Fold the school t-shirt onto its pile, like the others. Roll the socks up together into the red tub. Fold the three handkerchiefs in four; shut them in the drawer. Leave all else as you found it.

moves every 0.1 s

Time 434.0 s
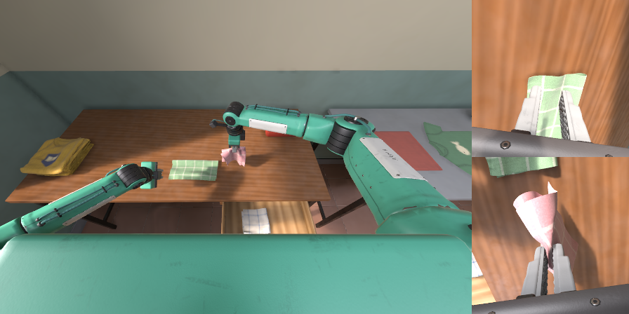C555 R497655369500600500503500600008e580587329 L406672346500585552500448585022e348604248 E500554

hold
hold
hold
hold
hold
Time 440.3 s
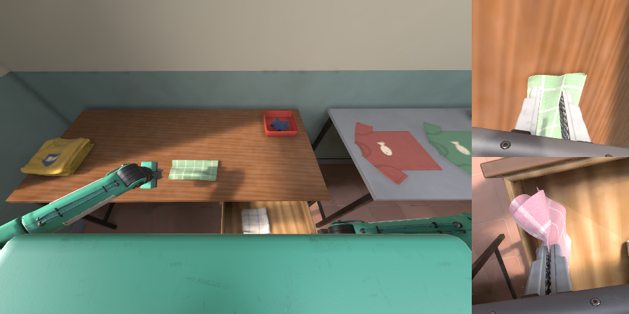C555 R578687269503600500400503501003e653579264 L406672347500585552500448585022e348604249 E500554

R493516500500500496500
R491515500500500493500
R488514499500500491500
R486512499500500490500
R484511499500500490500
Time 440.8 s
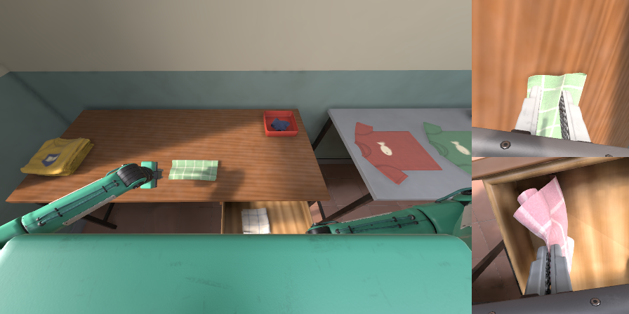C555 R572695269517599500401517501003e644592276 L406672347500585552500448585022e348604249 E500554

R484511499500500489500
R484511499500500489500
R485511499500500490500
R485511498500500490500
R486512499500500489500
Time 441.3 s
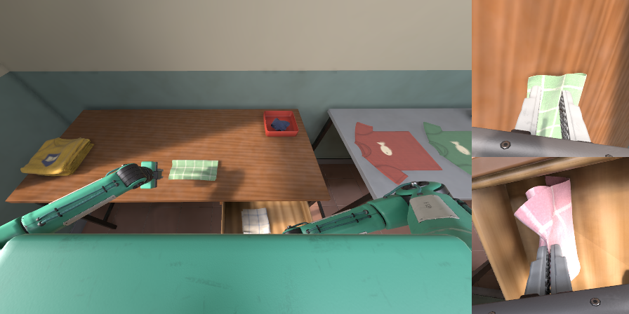C555 R565700269533594500406533500003e628608288 L406672347500585552500448585022e348604249 E500554

R486512499500500489500
R486511500500500489500
R486511499500500489500
R485511499500500490500
R485511499500500491500
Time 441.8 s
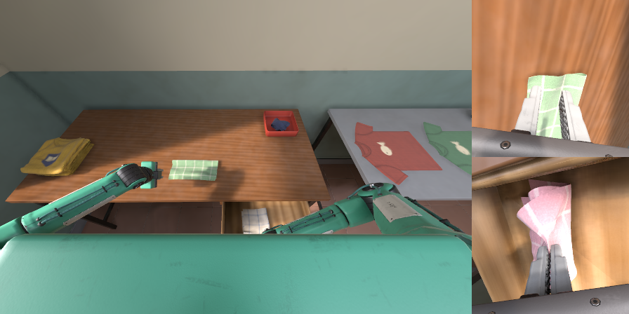C555 R557707269553585500415553500003e611621293 L406672347500585552500448585022e348604248 E500554

R485510499500500491500
R485510499500500491500
R484510499500500491500
R484510500500500492500
R483510499500500494500
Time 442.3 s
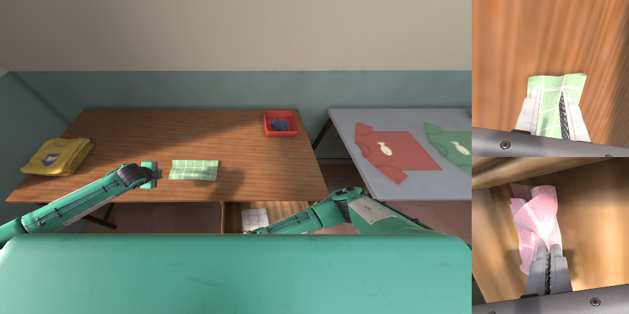C555 R548712269565576500424565500003e594631294 L406673347500585552500448585022e348604248 E500554

R483510499500500496500
R485509499
R487507499
R490505500
R494503500
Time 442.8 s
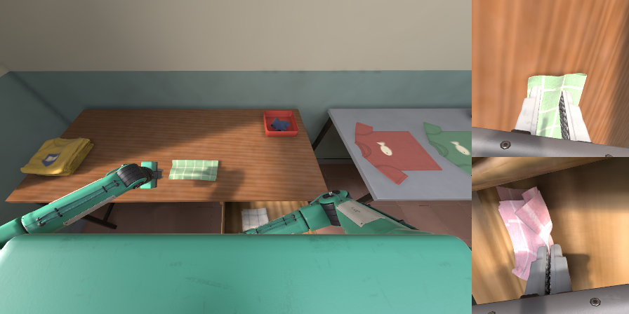C555 R541716269567574499426567500003e585635293 L406673347500585552500448585022e348604249 E500554

hold
R500500499
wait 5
R502500499
hold
hold
hold
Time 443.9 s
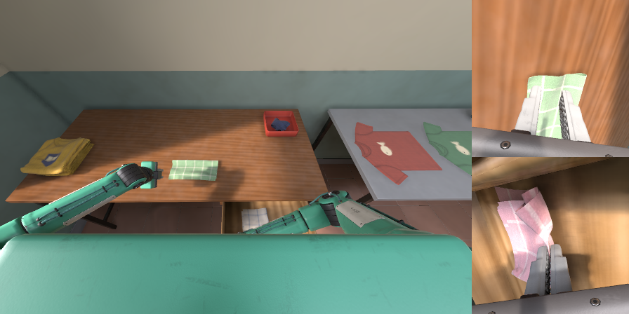C555 R541717269567574500426567500003e584636293 L406672347500585552500448585022e348604249 E500554

R501498500500500500505
R503497500500500500513
R503497499
R502497497
R500498492
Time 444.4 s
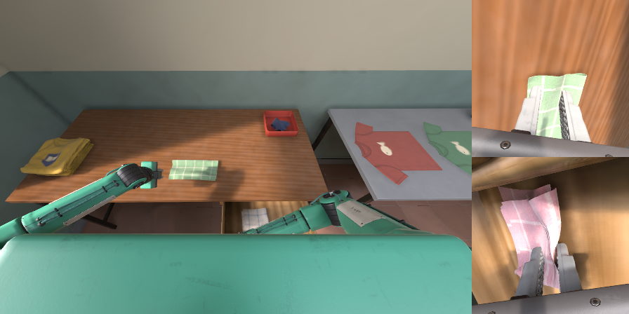C555 R542716269567574500426567500016e585635293 L406672347500585552500448585022e348604248 E500554

R497499488
R495500488
R493500491
R492500493
R491499495
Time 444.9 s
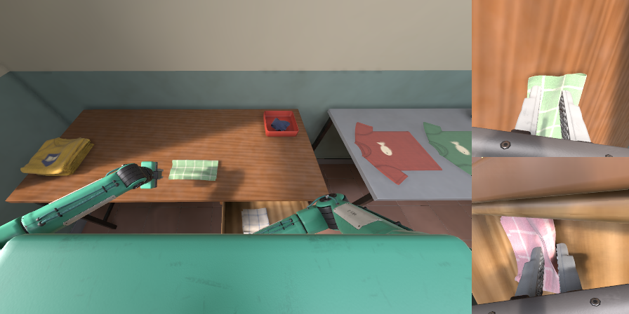C555 R538716264567574500426567500016e582637291 L406673347500585552500448585022e348604249 E500554

R490499497
R489500498
R489500498
R490500498
R492500498
